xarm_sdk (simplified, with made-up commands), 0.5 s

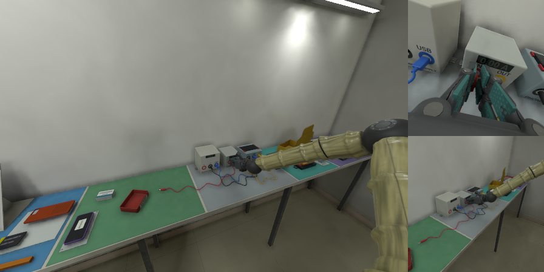R 905 -385 74, 88 16 -44, 18 -98 0, 11. Camera 141 -20 638, 90 -18 -40, -20 -98 0
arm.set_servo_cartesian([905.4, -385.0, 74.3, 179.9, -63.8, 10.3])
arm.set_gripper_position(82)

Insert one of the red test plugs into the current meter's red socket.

arm.set_servo_cartesian([920.4, -382.8, 73.2, 179.3, -65.5, 11.1])
arm.set_gripper_position(0)
